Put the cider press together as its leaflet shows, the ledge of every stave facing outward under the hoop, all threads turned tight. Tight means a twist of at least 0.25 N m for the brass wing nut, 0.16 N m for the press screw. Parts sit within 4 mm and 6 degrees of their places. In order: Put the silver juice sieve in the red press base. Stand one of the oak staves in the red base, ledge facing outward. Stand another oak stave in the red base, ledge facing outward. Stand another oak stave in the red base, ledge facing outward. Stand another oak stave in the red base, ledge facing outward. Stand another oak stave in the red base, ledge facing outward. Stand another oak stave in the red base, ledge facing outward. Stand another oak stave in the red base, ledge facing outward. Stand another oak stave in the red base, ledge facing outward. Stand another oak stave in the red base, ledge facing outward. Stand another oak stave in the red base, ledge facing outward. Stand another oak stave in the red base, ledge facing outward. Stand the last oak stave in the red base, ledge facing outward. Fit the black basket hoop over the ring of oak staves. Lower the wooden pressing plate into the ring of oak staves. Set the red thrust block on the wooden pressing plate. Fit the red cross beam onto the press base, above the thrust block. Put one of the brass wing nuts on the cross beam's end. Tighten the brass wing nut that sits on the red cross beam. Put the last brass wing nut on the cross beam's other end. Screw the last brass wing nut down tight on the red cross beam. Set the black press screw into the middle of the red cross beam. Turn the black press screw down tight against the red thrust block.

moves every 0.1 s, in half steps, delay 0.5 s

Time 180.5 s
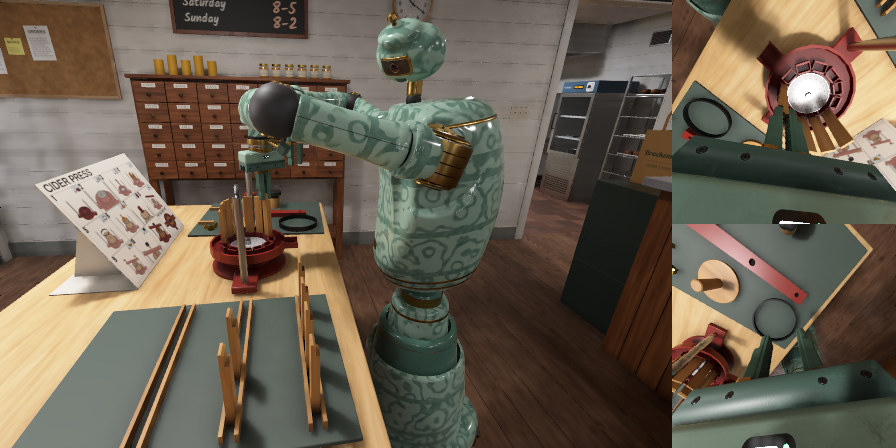C521 R464556546500600500559500581034e516504597 L452564466501600501423501436006e475504397

L502488499
hold
L500496500
L500498500
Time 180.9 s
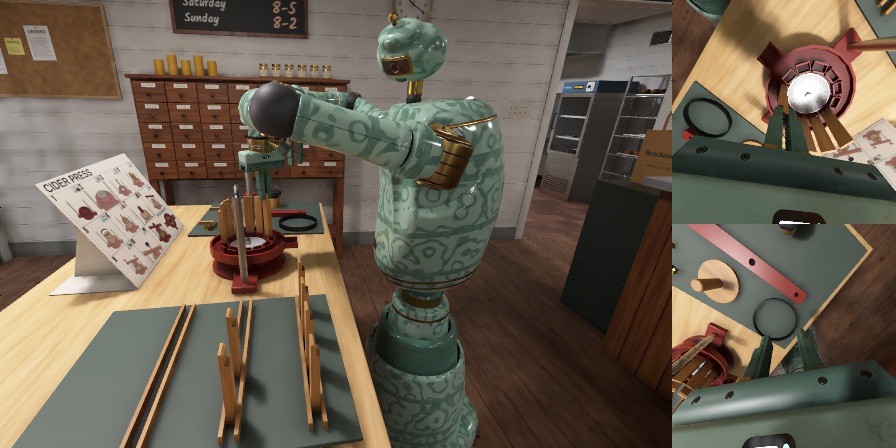C521 R464556546500600500559500581034e516504597 L452564466501600501423502436006e475504397

hold
L503502501
L502504503
L502504503501498502500
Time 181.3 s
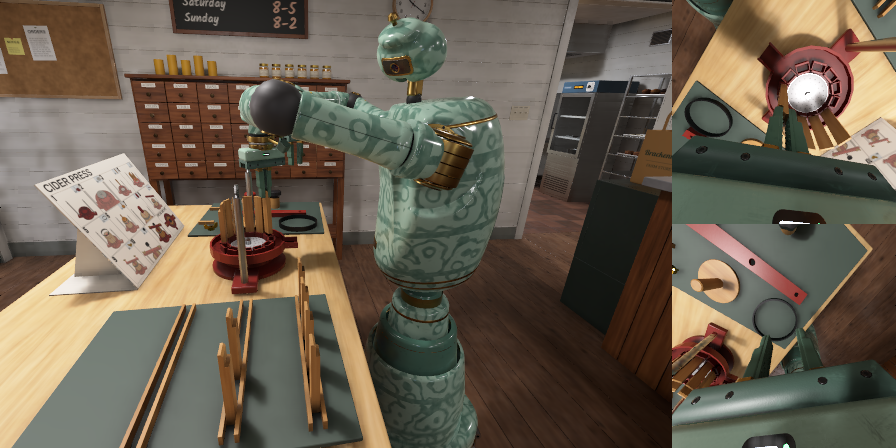C521 R464556546500600500559500581034e516504597 L452562466501600501423501436006e475503397

hold
hold
hold
L502502499
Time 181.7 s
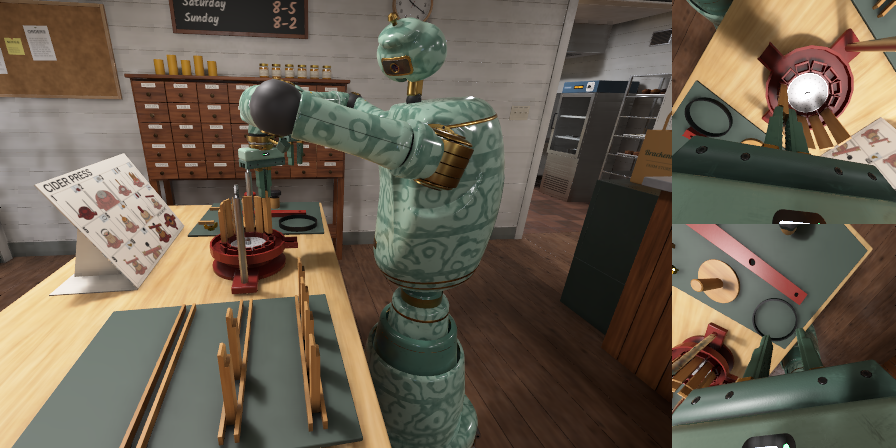C521 R464556546500600500559500581034e516504597 L452562467501600501423501436006e475503397

L502506499
L502508499
L500508500
L500512500
